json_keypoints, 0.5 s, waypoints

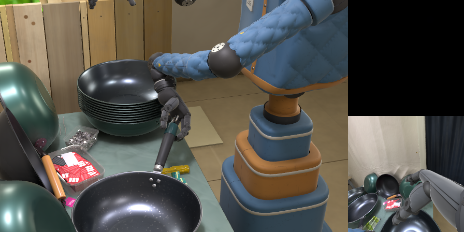R 550 -129 419, 6 76 -64, 99 4 15, 96, tips 17 -13 122, 29 106 123, 6 107 125, -18 107 121. L 451 197 135, 49 80 -34, 73 -16 66, 38, tips 17 -19 124, 26 -74 125, 6 -73 124, -13 -42 58. Camera 828 1543 1008, -24 -83 -51, -96 27 1
{"right": {"points": [543.1, -220.3, 495.5, 493.0, -131.0, 410.1, 607.7, -126.0, 426.9], "thumb": [16.8, -12.7, 121.9], "index": [29.1, 105.9, 123.5], "middle": [5.6, 107.0, 124.6], "ring": [-18.0, 106.8, 121.1]}, "left": {"points": [392.8, 100.5, 176.0, 472.6, 192.1, 154.1, 430.1, 201.5, 115.5], "thumb": [17.4, -18.7, 123.7], "index": [26.0, -73.8, 124.9], "middle": [5.6, -73.0, 124.5], "ring": [-13.5, -42.3, 58.2]}}

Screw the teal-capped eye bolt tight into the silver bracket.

{"right": {"points": [543.1, -220.7, 495.4, 493.1, -131.4, 410.0, 607.8, -126.4, 426.9]}, "left": {"points": [393.3, 99.5, 176.5, 467.4, 197.6, 161.5, 436.7, 193.7, 108.9], "thumb": [16.4, -17.7, 123.7], "index": [26.5, -74.8, 124.9], "middle": [5.6, -75.6, 124.5], "ring": [-13.4, -41.1, 65.3]}}
